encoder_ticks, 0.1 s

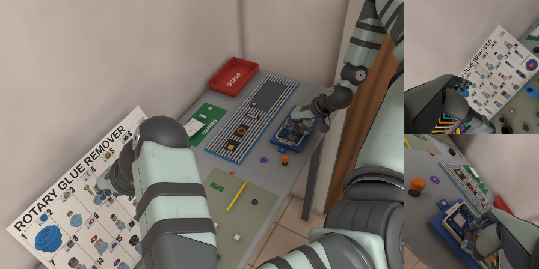R joints 114 58 0 132 -19 49 -70, 357 -294 19, 2 1 -100, 100 -2 2, 0, tips 15 30 91, 16 49 93, 5 37 54, -8 34 49. L joints 147 62 57 121 72 0 -34, 469 292 324, 0 0 -100, -100 0 0, 81, tips 13 10 103, 18 -89 104, 3 -89 105, -11 -90 102. Torso joints 820. Base. Camera 90 513 879, 45 -54 -71, -83 -54 -11
3343,2703,2044,3549,1837,2600,1255,0,15,30,91,16,49,93,5,37,54,-8,34,49,3725,2755,2691,3421,2869,2044,1658,81,13,10,103,18,-89,104,3,-89,105,-11,-90,102,820,0,0,2048

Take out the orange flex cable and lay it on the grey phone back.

3367,2704,2031,3560,1849,2599,1261,0,17,45,81,19,33,82,5,38,52,-8,35,47,3725,2756,2691,3422,2869,2044,1659,81,13,10,103,18,-89,104,3,-89,105,-11,-90,102,820,0,0,2048
